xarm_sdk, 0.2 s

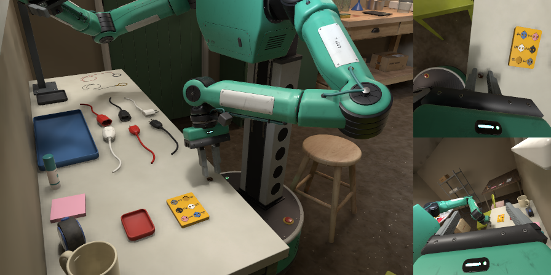R 625 -67 428, -17 98 -7, 94 14 -31, 110. L 442 299 37, 7 31 -95, 97 -24 0, 24. Camera 898 854 527, -55 -69 -48, -79 62 1
right.set_servo_cartesian([625.1, -67.0, 428.3, -102.6, -71.3, 21.6])
right.set_gripper_position(850)
left.set_servo_cartesian([442.1, 298.9, 36.7, -179.9, -18.4, 76.3])
left.set_gripper_position(187)

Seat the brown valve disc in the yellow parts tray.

right.set_servo_cartesian([624.7, -66.6, 428.6, -102.7, -71.4, 21.7])
left.set_servo_cartesian([440.6, 294.7, 27.8, -179.8, -18.3, 75.8])
